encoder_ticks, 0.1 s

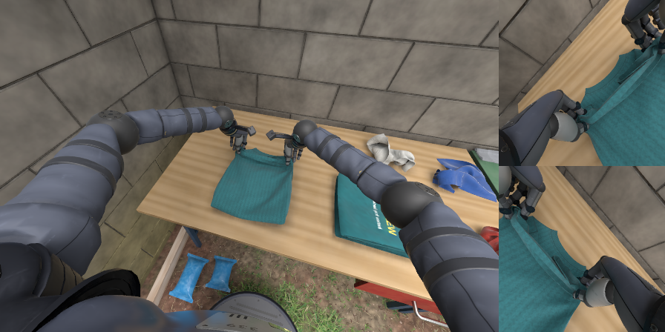R joints 67 5 -78 51 50 -61 38, 669 5 864, -17 -3 -99, 96 22 -17, 1, tips 16 36 126, 22 53 126, 2 52 126, -12 47 122, -28 49 109. L joints 78 32 -102 64 76 -45 27, 672 212 864, -17 4 -98, -96 22 17, 0, tips 16 -42 124, 25 -54 127, 3 -53 126, -12 -47 122, -27 -48 109. Torso joints 745. Base. Head 15 50. Camera 125 20 1452, 62 17 -77, 26 -97 0
2811,2102,1160,2630,2615,1359,2478,1,16,36,126,22,53,126,2,52,126,-12,47,122,-28,49,109,2941,2412,890,2774,2914,1538,2354,0,16,-42,124,25,-54,127,3,-53,126,-12,-47,122,-27,-48,109,745,0,0,2048,2220,2617

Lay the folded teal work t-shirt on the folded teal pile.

2809,2095,1160,2615,2616,1364,2469,0,19,75,107,19,31,116,5,40,120,-13,48,122,-28,50,109,2936,2412,892,2769,2912,1549,2351,0,19,-72,108,19,-34,117,5,-43,121,-12,-47,122,-28,-49,109,744,0,0,2048,2219,2617
